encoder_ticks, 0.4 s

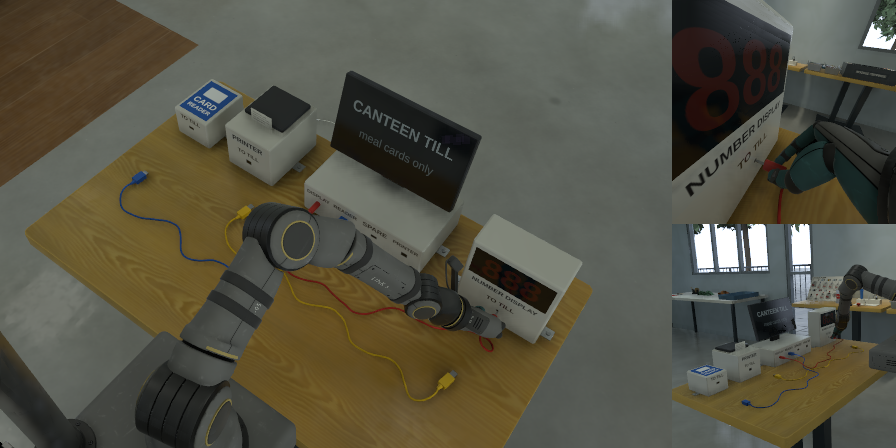R joints -11 63 -39 93 50 -5 54, 581 -253 797, 59 -1 -81, -2 -100 0, 2, tips 12 29 104, 13 48 106, 6 38 54. Torso joints 533. Base. Camera -124 -334 1913, 51 32 -80, 58 -82 4
1922,2767,1600,3110,2616,1986,2666,2,12,29,104,13,48,106,6,38,54,533,0,0,2048

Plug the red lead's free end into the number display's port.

1919,2770,1598,3106,2619,1988,2667,0,16,45,99,16,33,100,6,38,53,533,0,0,2048
